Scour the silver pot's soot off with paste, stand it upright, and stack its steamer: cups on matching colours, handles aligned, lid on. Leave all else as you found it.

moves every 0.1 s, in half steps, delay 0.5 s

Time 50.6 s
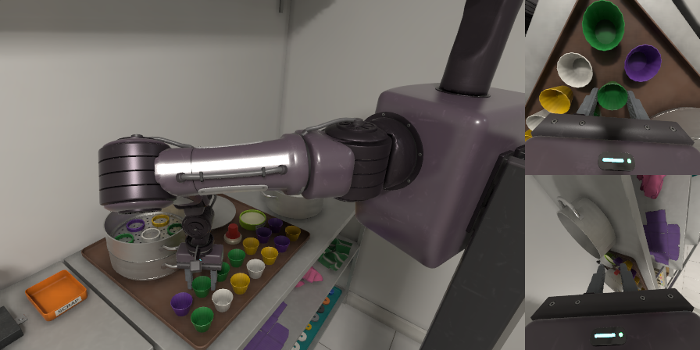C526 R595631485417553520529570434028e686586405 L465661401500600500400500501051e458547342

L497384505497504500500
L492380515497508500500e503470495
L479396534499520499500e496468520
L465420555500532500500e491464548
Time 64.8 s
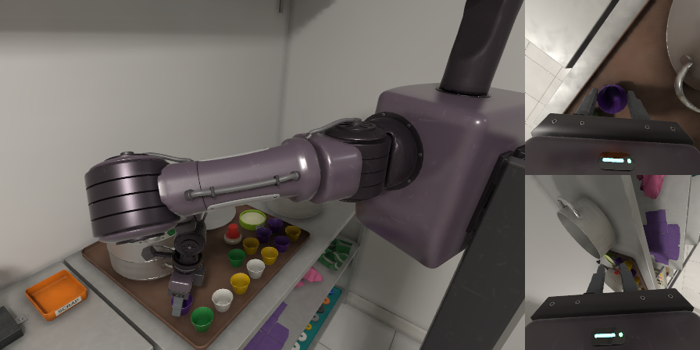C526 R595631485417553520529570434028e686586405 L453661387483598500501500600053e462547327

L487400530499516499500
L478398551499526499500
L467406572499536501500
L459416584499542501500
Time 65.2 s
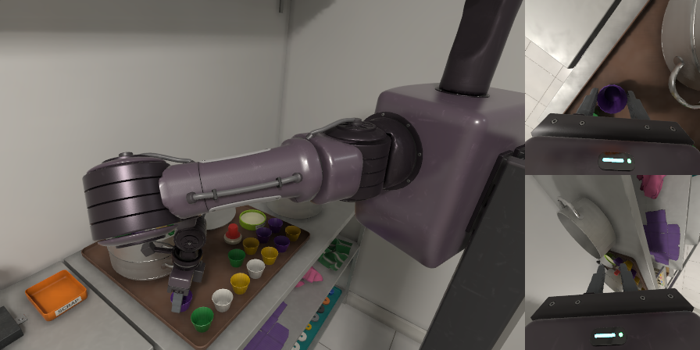C526 R594631485417553520529570434028e686586405 L453656387482598501502500600052e463546325

L460428588500544500500e479476567
L462438587500544500500e482470567
L465462579501540501500
L470492566501534501500
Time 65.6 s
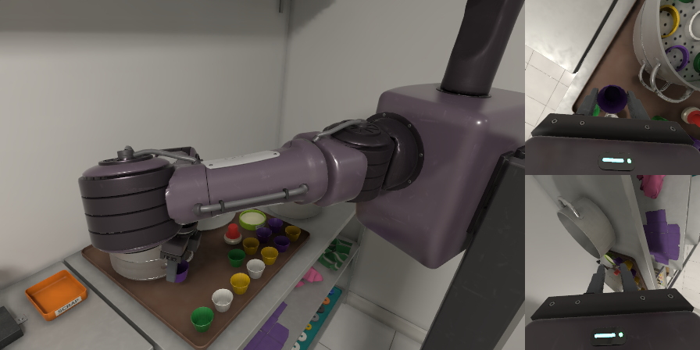C526 R595631485417553520529570434028e686586405 L450635394483599503515499599052e464543322

L479532548501526501500
L485562534501520501500
L490580519500512500500
L498584507501504499500
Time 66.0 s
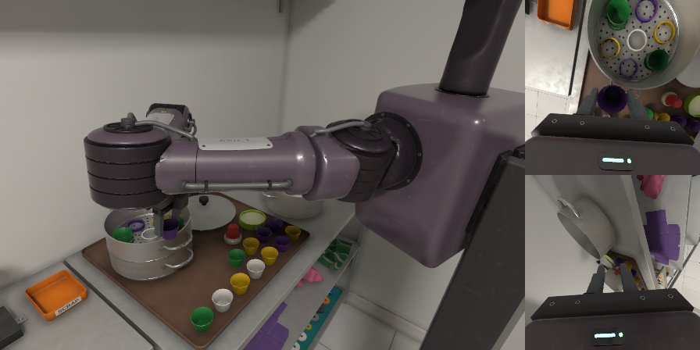C526 R594631485417553520529570434028e686586405 L439618415485599508550500587052e458537340

L501568499
L502542496
L503518497
L503504497
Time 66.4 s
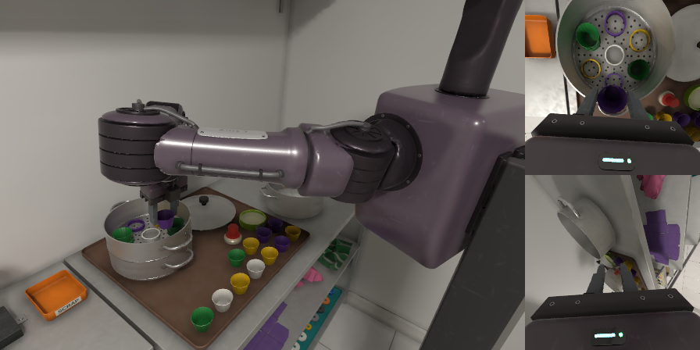C526 R595631485417553520529570434028e686586405 L435625425486598511564500577052e457539347

hold
hold
L500506503
L498512504
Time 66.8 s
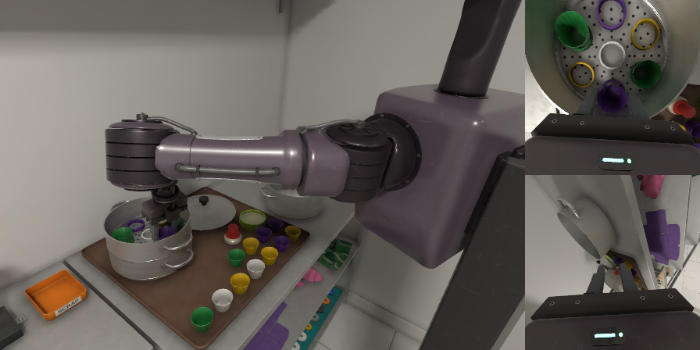C526 R595631485417553520529570434028e686586405 L434639426487599512566500575052e457543351

L500514503
L500514500500500500511
hold
L503502497
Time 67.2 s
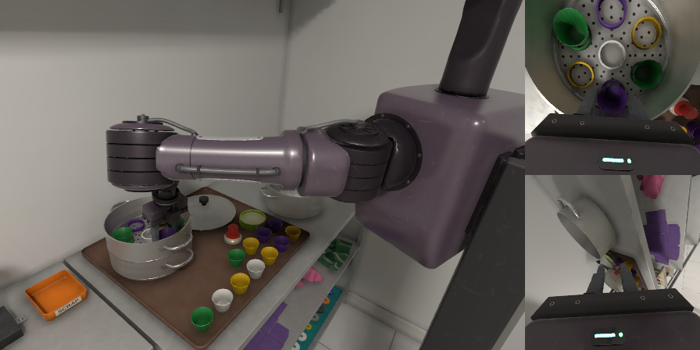C526 R595631485417553520529570434028e686586405 L434640426487598512565500576052e457543351

hold
hold
hold
L501494499
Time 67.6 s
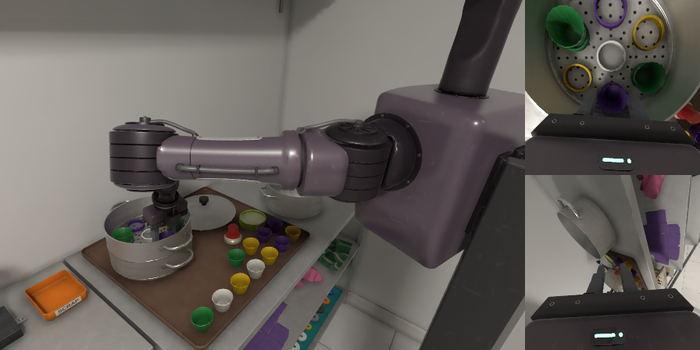C526 R595631485417553520529570434028e686586405 L434644427487599511566500576052e457545353

L501478499
L501458499
L502432496e501474486
L506414495e501470483
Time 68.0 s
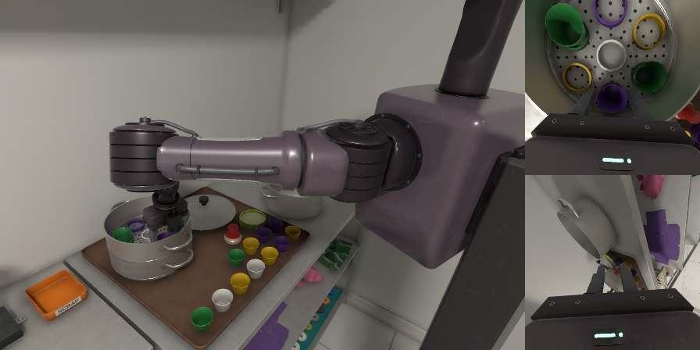C526 R595631485417553520529570434028e686586405 L434644427487599512566500576063e457545353

L516416485499506501500e503472476
L530432474499512501500
L551456461500516500500
L567484446500522500500
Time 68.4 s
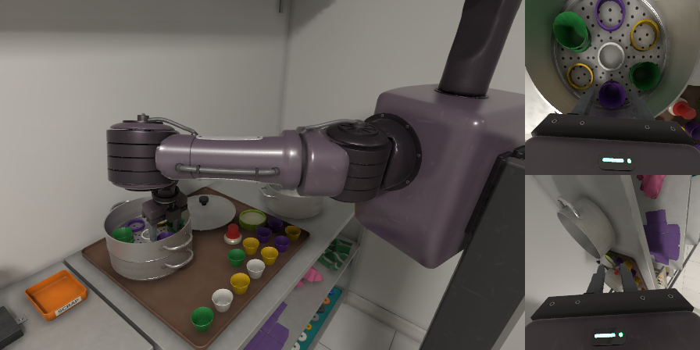C526 R595631485417553520529570434028e686586405 L434638427487599512566499575063e457543351

L579514433500528500500
L585536427499530499500
L585556430499528499500
L580568437500526500500
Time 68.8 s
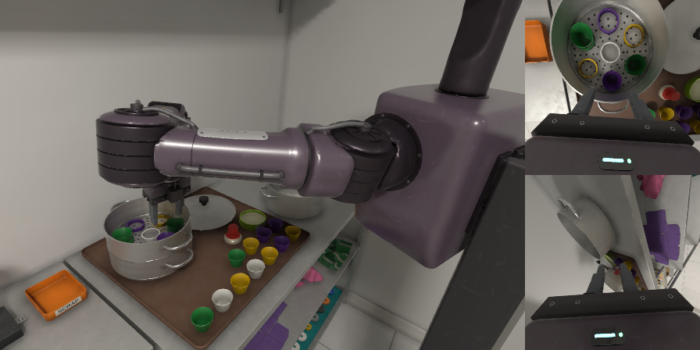C526 R595631485417553520529570434028e686586405 L439621423487598513570500571063e457538345

L573580441500524500500
L566586447501522499500
L558580454501518499500
L549568459500514500500
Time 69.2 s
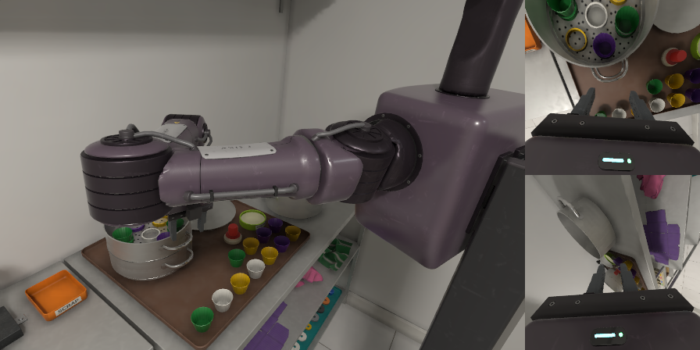C526 R595631485417553520529570434028e686586405 L459627407490598515585500553063e462542326

L534550470500510500500
L521530481501508499500
L510514491
hold
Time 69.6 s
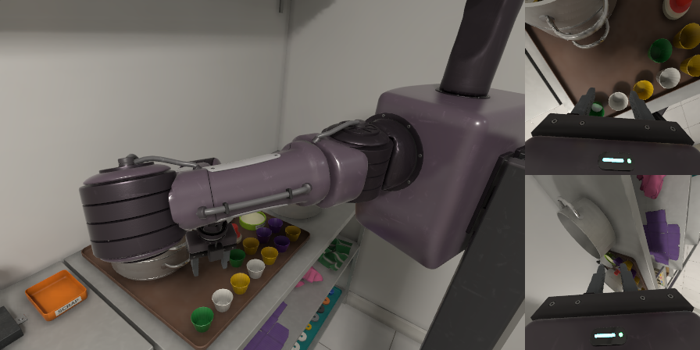C526 R595631485417553520529570434028e686586405 L472644397493598516592500540063e466545319

hold
L501498499
L501502499
L503514500
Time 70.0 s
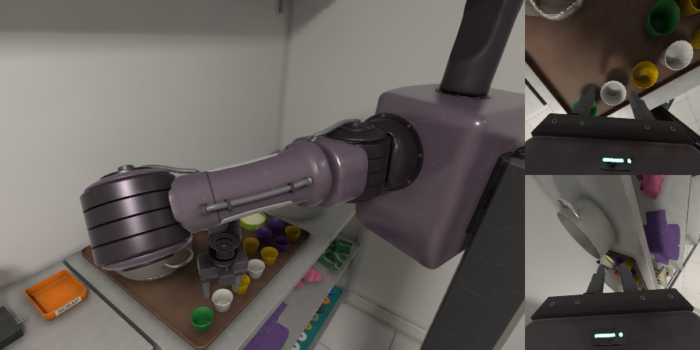C526 R595631485417553520529570434028e686586405 L479654391494598517595500533063e467546317

L504526502
L503530503
L501526501500500500485
L503514500
hold
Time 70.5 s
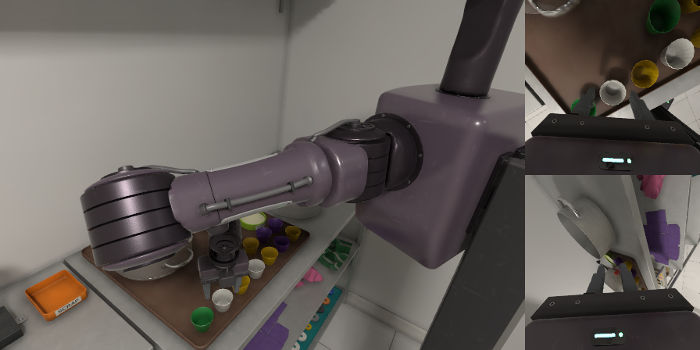C526 R595631485417553520529570434028e686586405 L479654391494598517595500533063e467546317

hold
hold
hold
L500496500500500500493
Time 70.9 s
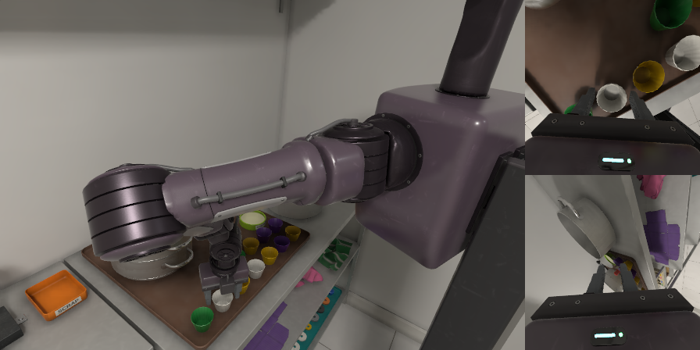C526 R595631485417553520529570434028e686586405 L479661392495598516595500533063e465547321

L500478500500500500504
L501454499
L497426500499498501500
L490402506499496501500
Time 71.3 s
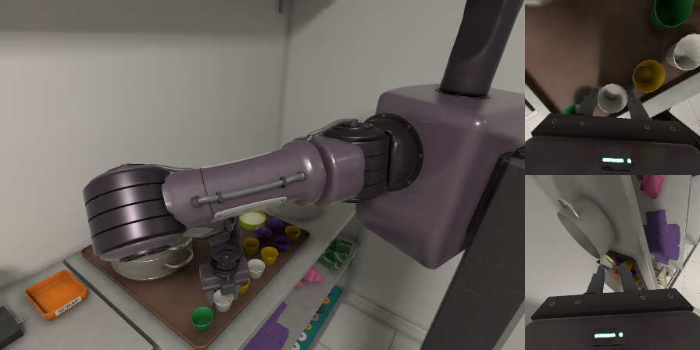C526 R595631485417553520529570434028e686586405 L480661392495598517595500533053e464548322

L473392521500490500500
L452392537500484500500
L430408551497478500500
L415430564497472500500
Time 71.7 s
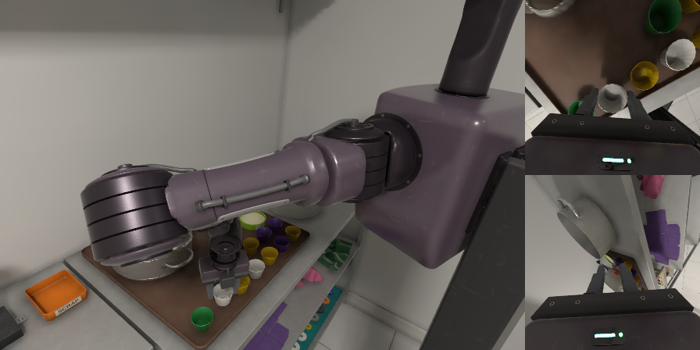C526 R594631485417553520529570434028e686586405 L479654392495598517594500533052e466547319

L405452576500468500500e465484576
Re500496500 L400470577501466501500e468480582
L399478576501464501500e473484588
L399482576501464501500e479488594
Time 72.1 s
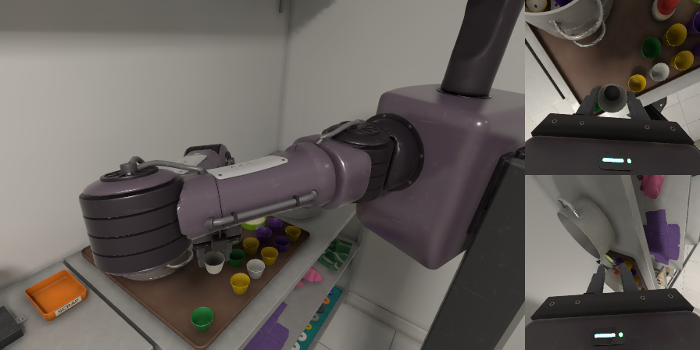C526 R595631485417553520529570434028e686586405 L469629399492598516590500544052e466544318

L400488577501466501500e485484601
L403496575500468503500e491492601
L417518563500472503500e497506593
L438548547501478501500e503516582
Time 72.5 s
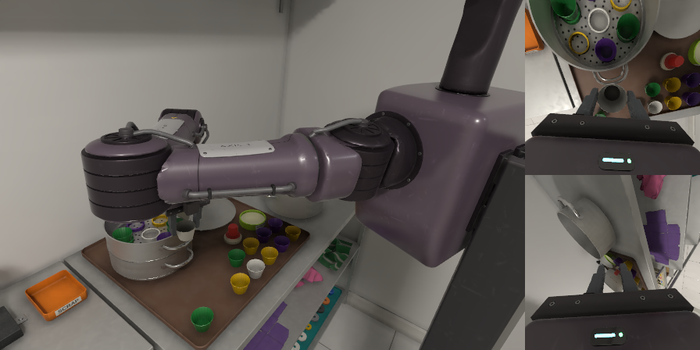C526 R594631485417553520529570434028e686586405 L447621416489599513576500565052e459540335

L459574529501486501500e506526561
L478584514501492501500
L491570502
L497548497
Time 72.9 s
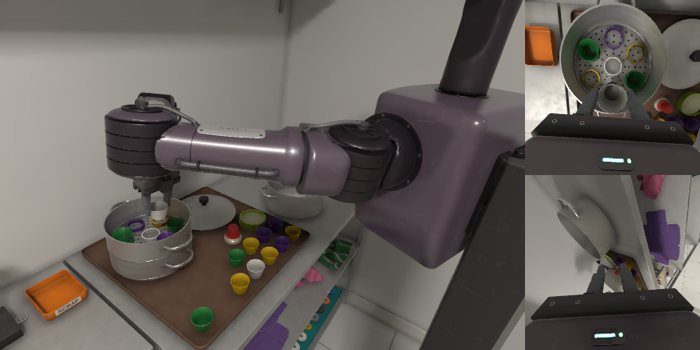C526 R595630485417553520529570434028e686586405 L428620431487599510560500580052e457538352

L500522497
L503506497
hold
hold
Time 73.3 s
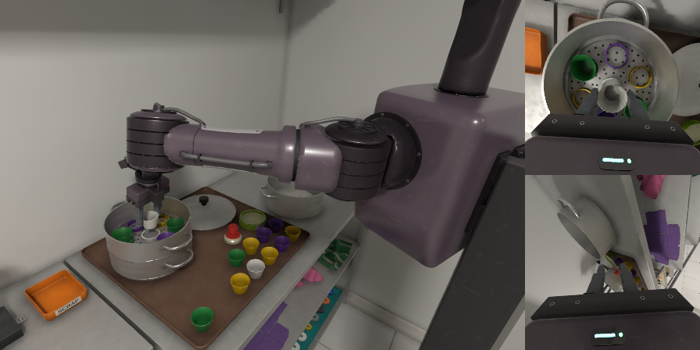C526 R595631485417553520529570434028e686586405 L419636437486599509551500586052e457543366

hold
hold
hold
L503498497
hold
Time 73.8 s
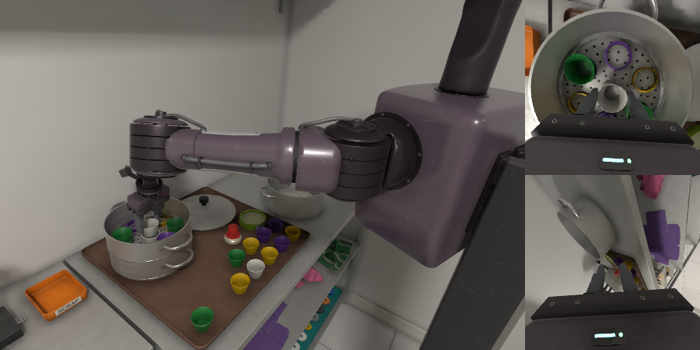C526 R595631485417553520529570434028e686586405 L419640437485598509551500586052e458546367

hold
hold
L501506499
L500512500
L500514500
L499514499500500500511
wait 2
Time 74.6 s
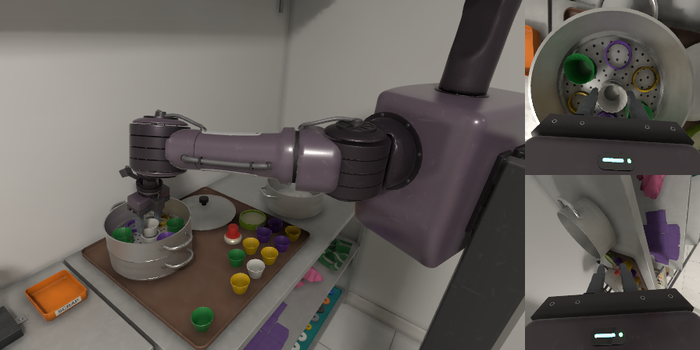C526 R595631485417553520529570434028e686586405 L419640437485598509551500586052e458547367

hold
L501494499
L501480499
L504460499
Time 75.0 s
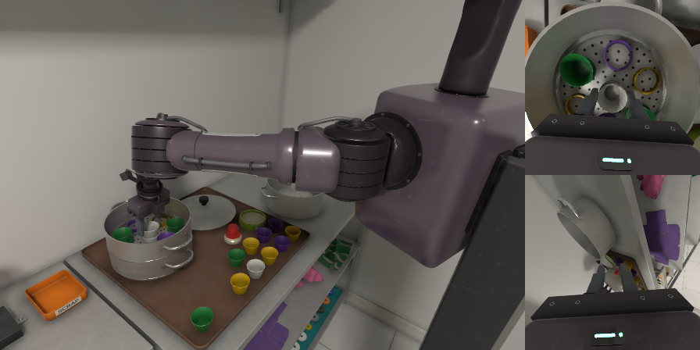C526 R595631485417553520529570434028e686586405 L419644437485599509551500586052e458548368

L507434499500502500500
L514416498500504500500
L533416501500510500500
L554430503499518501500
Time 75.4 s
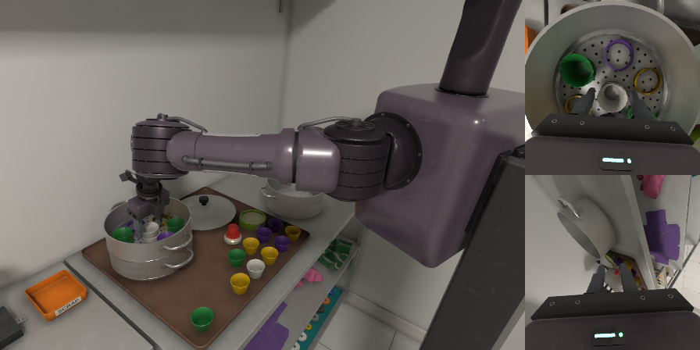C526 R595631485417553520529570434028e686586405 L419643437485599509551500586063e458548368

L578456506499526501500
L600480511500532500500
L611504511499536499500e500494497
L617522512499538499500
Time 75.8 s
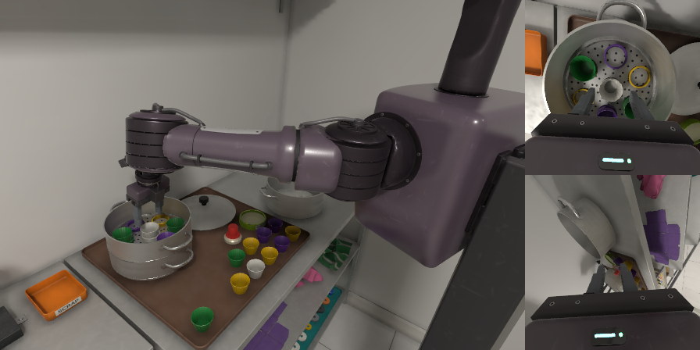C526 R595631485417553520529570434028e686586405 L421628437486598510553499585063e457541363

L617536512500538500500
L614546511501536499500
L607558510500534497500
L601566509500532500500
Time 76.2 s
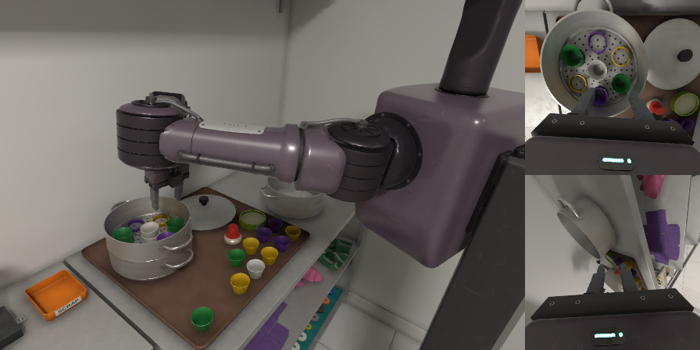C526 R595631485417553520529570434028e686586405 L440620440487598512570500571063e457538360

L597572508500532500500
L592574507501530499500
L580568506501526499500e514528546
L568558504500522500500
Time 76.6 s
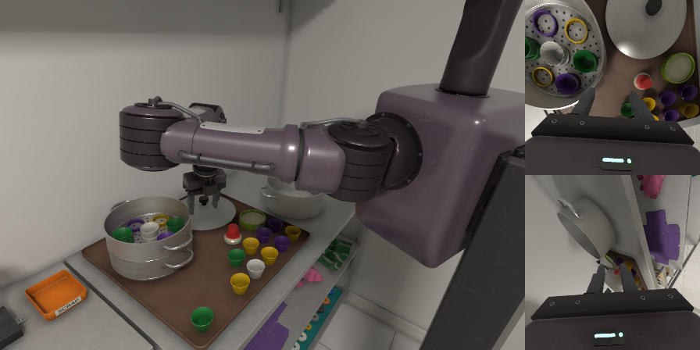C526 R595631485417553520529570434028e686586405 L465629443491598515588500548063e457542364

L551540503500516500500
L533526501501510499500
L513512499
hold
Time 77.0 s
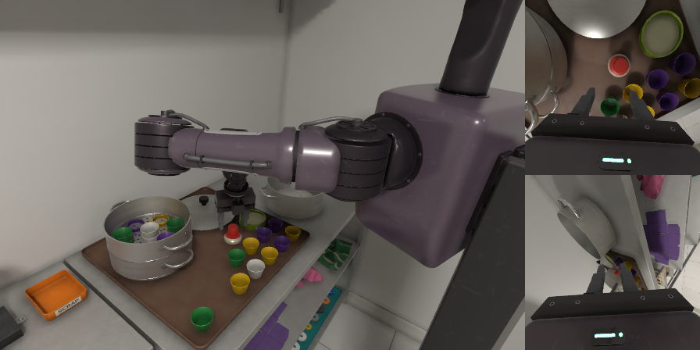C526 R595631485417553520529570434028e686586405 L484643445495598517596500529063e459548371

L500498497500500500500
L500498497
L500500497
L500514497
